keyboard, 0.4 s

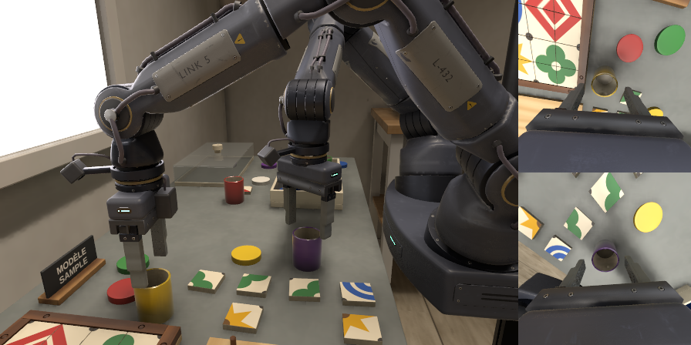R 80 280 594, 0 100 0, -66 0 75, 74. L -169 274 463, 0 100 0, 7 0 100, 74. Base. Camera 366, -1 29 96, 100 3 0

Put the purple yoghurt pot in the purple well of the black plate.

R> f23
